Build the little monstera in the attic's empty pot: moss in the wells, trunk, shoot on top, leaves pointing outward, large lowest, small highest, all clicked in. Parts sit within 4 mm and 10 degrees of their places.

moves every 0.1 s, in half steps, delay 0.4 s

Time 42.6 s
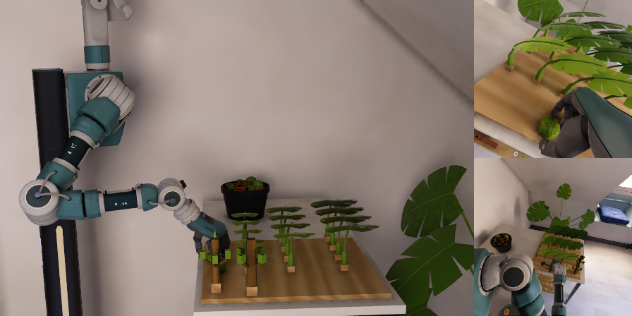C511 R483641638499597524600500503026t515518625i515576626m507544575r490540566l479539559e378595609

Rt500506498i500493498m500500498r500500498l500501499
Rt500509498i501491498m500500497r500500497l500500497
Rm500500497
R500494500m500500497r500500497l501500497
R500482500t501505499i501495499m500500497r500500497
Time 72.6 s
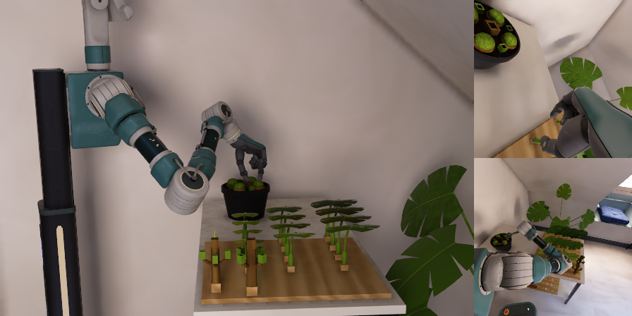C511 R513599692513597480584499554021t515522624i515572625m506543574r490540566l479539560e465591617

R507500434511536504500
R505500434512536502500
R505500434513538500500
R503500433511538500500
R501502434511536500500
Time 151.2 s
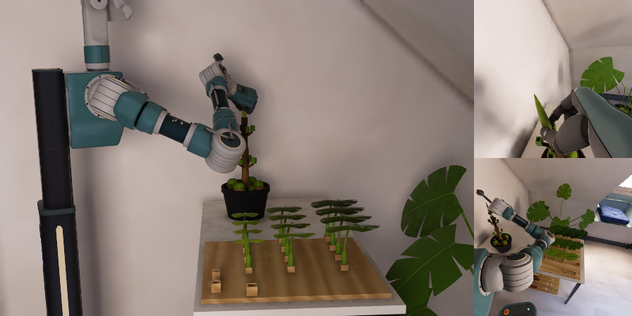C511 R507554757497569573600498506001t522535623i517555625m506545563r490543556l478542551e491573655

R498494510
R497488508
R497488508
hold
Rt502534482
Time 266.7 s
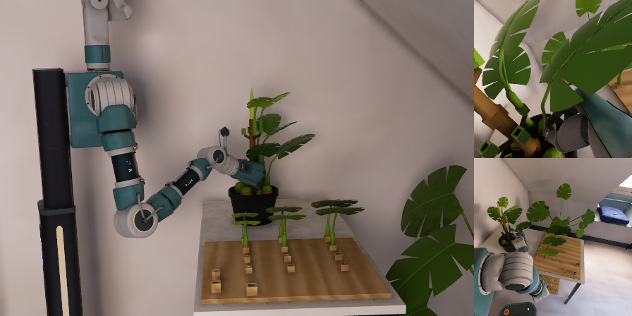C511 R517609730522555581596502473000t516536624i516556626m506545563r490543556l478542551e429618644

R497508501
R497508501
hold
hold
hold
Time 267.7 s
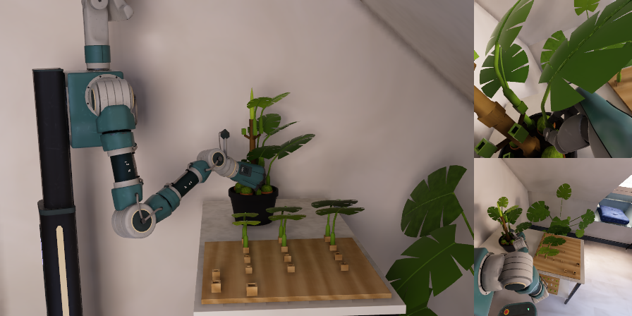C511 R517611730522554581596503472000t516536624i516556626m506545563r490543556l478542551e428618644

R497508501
R497508501500500500500
hold
hold
R497512501t500519494i504478491
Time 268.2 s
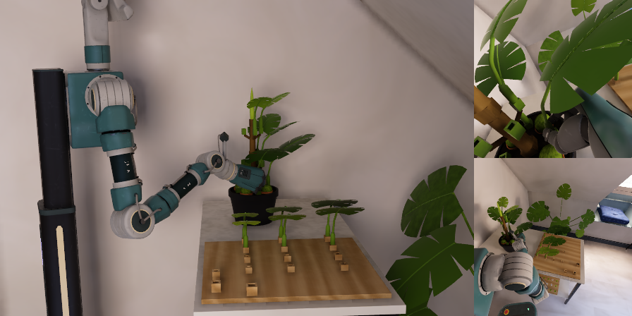C511 R517613730525554580595502469001t516535624i516557626m506545563r490543556l478542551e427618644

R497516501t501521493i505476489
R497520501t501522492
R499522502
hold
hold
R497512503
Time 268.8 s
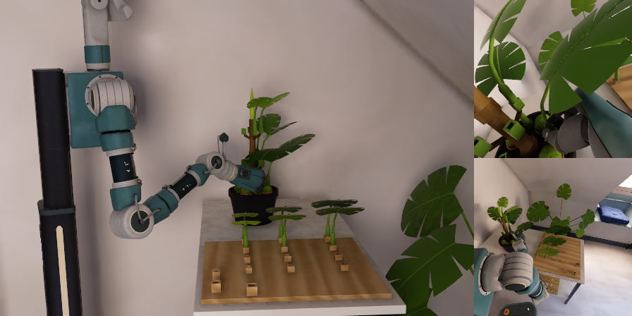C511 R517613730525554581595502469001t516535624i516557626m506545563r490543556l478542551e426619643

R497506503
R497500503
R497496501
R497496501
R497496501
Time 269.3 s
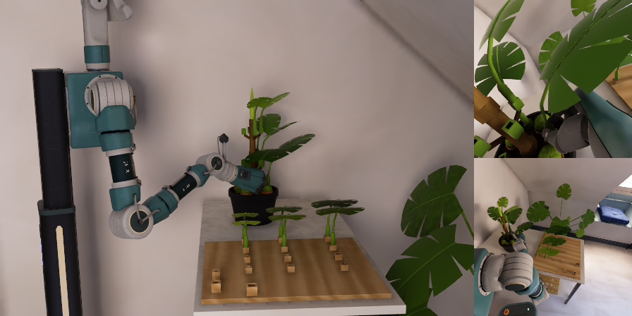C511 R517613730525553581595502469001t517534624i516556626m506545563r490543556l478542551e426619643

hold
hold
R497500501t501511496i503487495
Rt501500500i500499500
R496502499t500499500i500501500
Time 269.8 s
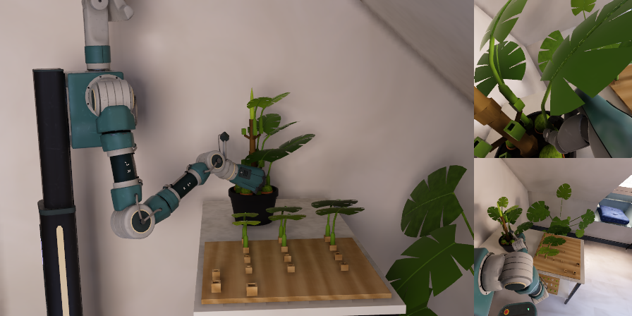C511 R517613730525555580595503469002t515534624i516557626m506545563r490543556l478542551e427619644

R495500496t500498500i499501500
R491492484t500498500i500501499
R483484470t500497500i500502499
R478478462t500492500i499509499m500499504r500500503l501498502
R476478459t500498500i499504500r500499504l501498503e490492458
R472484460494504498500t500494500i499506500m500499508r500497504l500498505e478494466
R466494466488508493500t500491500i500509500m500500505r500498505l500499504e464498483
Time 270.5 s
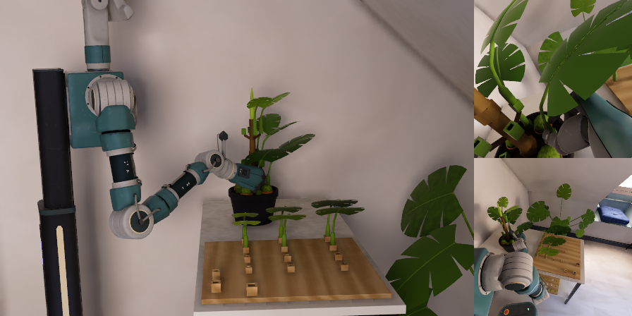C511 R516611728525554580595502469006t515532624i516559626m506545563r490543556l478542551e426618643

R459512489477510492500t500485500i500514500m500501504r500499505e459504506
R458526510470508493500t500485500i500515500m500500502r500500504l501500502e465508526
R457528525464502493500t500491500m500499503e479508533
R458520527462498493500r500500502l500500502e504506523
R462510529462496493500i500501500m500500502l500500502e527502512
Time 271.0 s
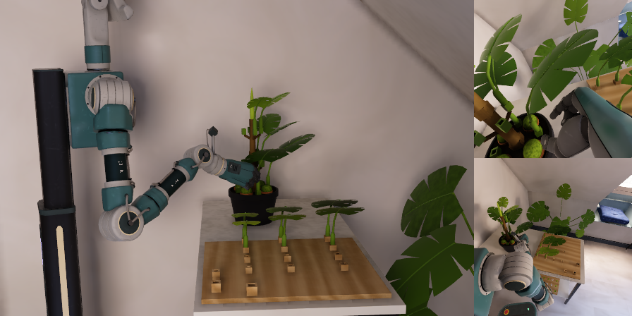C511 R509607718529558576594498466021t515522624i515571626m507544570r490540562l478539556e421617635

R466504528464494493500e533502514
R469498527465490491500
R471494526466488490500
R475492527466486490500
R479496528466484488500
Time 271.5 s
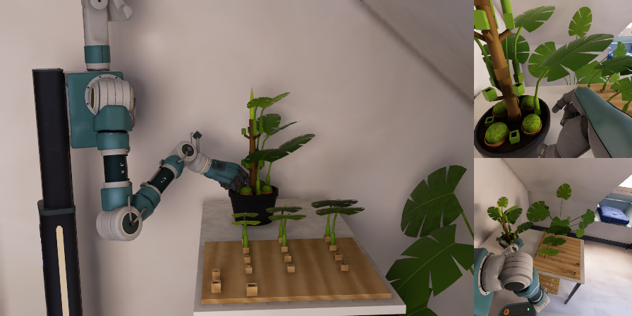C511 R499613723534577554593481469038t515510624i515583626m507543574r490540566l478539559e419619640

R485500531469482486500
R487502529471480487500e534498512
R491504531471480485500e535496509
R495508530472480483500e532494505
R498510529476482485500e526494503
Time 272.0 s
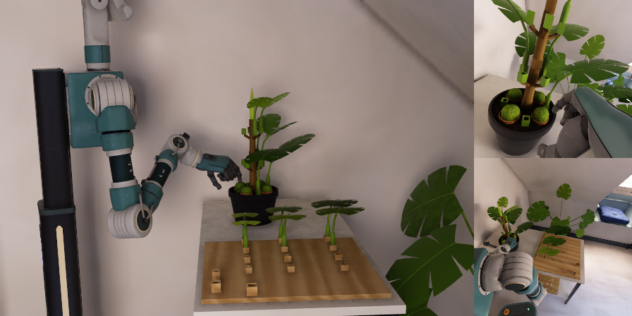C511 R492611729538587531592463491039t515510624i515583626m507544574r490540566l479539560e426619647

R500512523480484486500
R501510520485486488500
R501508515488490491500
R499504508493494495500
R499502504
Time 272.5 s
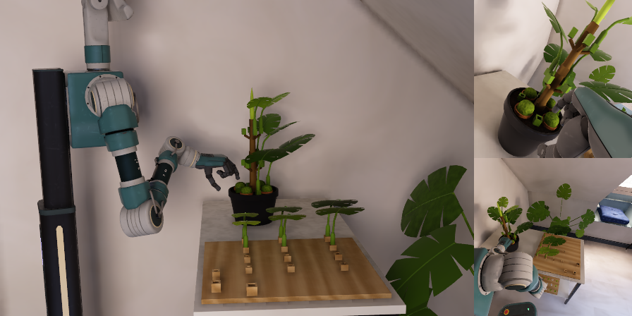C511 R492613736546587517586451516039t515510624i515583626m507544574r490540566l479539560e434618649

hold
hold
R505516504
R510528508
R514536507
R514534507498500499500
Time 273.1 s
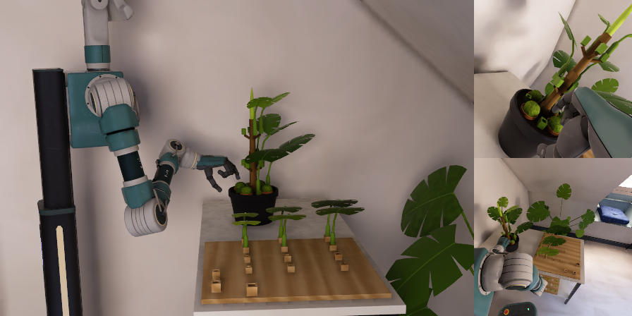C511 R492614738549586514583449523039t515510624i515583626m507544574r490540566l479539560e436617649

R512532507
R510524508
R505516504
hold
hold
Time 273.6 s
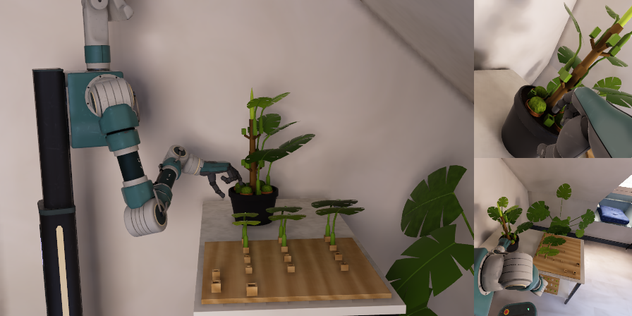C511 R495620739549586514583449523039t515510624i515583626m507544574r490540566l479539560e436617649

Rt500503500i500498500
Rt500505500i500496500
Rt500505500i500496500
Rt500504500i500495500
Rt500504500i500495500
Ri500495500
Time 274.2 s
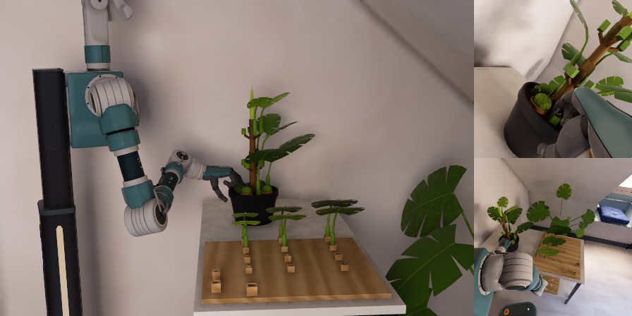C511 R496623740549586514583449523037t515511624i515582626m507544574r490540566l479539560e436617649

Rt500504500i500500499
Rt500504500i500501500
Rt500504500
Rt501509499i501489499r500500499
Rt503531490i504466490m500500497r500500497l500500498
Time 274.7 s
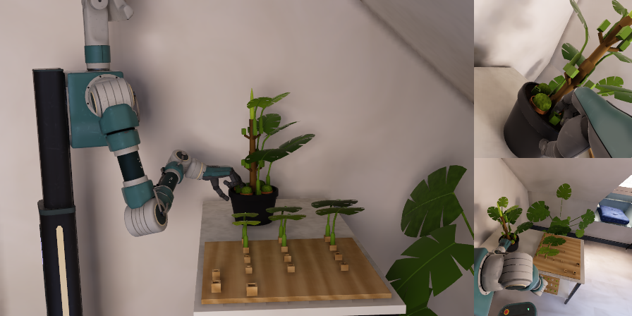C511 R496623740549586514583449523027t515519624i515579625m507544574r490540566l479539560e436617649

Rt506549477i508450477l501500497
R496498501t507554470i509447471m500500497r500500497
R482488496t507555469i510448471m500500497r500500497l501501497e499500496
R467478492t507553469m500500497r500500497e493500491
R449474481501494498500t507551470i510445470m500500497r500500497l500500498e485500471
R437474468503484499500m500500497r500500497l500500498
R449474460503476497500
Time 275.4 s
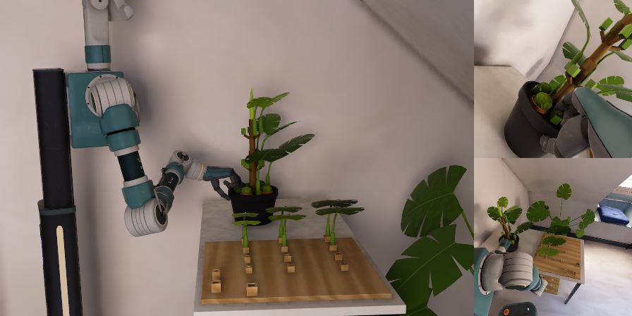C511 R497624740549586513583450523020t516524624i515574624m507544571r490540563l479539557e435617649

R475474459503468497500m500500497r500501498l500501498
R497476461503466497500
R507476464503464497500
R512476466506464496500i510443471m500501498r500501499l500501499
R518476468506464496500
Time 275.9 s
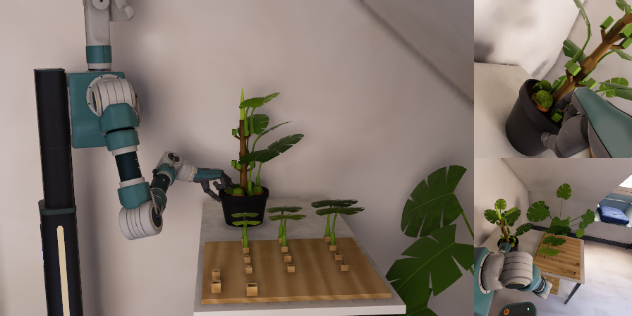C511 R487624733546587518581451533019t516528623i515579624m507544566r490540559l479540553e434615633

R522478470503464497500
R525478473503464497500r499501499
R527480474503464497500
R530482477503464497500
R534484478503464497500
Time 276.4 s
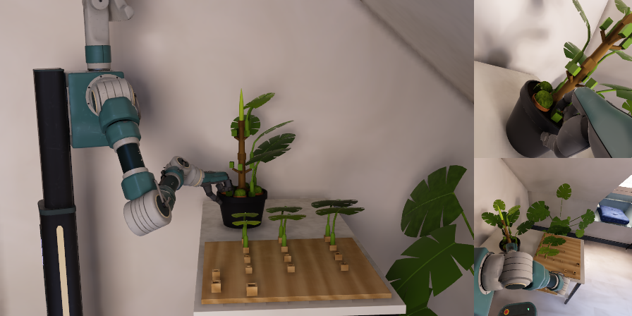C511 R490624725538587531568451554019t517528624i515578623m507545563r490541557l478541552e443603615

R535484481503464499500
R536486483503464499500
R536486488503464499500
R536488490503468499500
R534488495503472499500i510445473r500501499l500500499
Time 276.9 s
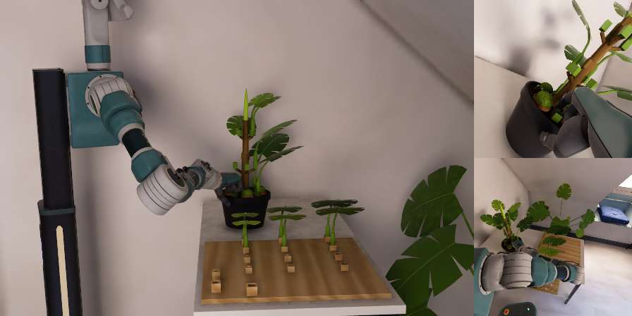C511 R496623719527587541548451573018t519528623i514577623m507545563r490542556l478542551e455584600

R533488497503474499500
R537488499503472499500
R540488500503470499500e558428540
R542488502503466499500e551444546
R541488504503464499500
